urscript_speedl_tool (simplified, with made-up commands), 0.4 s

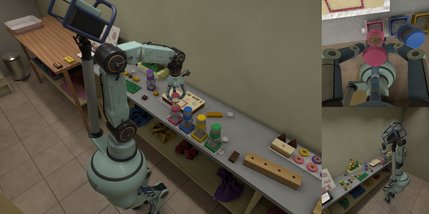R 46 789 964, 0 100 0, 10 0 -100, 46, tips 0 -32 146, 26 15 146, -27 15 146. Base. Camera 1001, -3 67 74, 100 5 0

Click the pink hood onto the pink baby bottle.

speedl(in_tool([0.002, 0.001, 0.023, 0.02, -0.01, 0.00]), a=5)
rq_move(201)
set_thumb([0.000, 0.023, -0.011])
set_index([-0.025, -0.013, -0.013])
set_middle([0.027, -0.014, -0.017])
set_base([0.000, 0.000, 0.000])
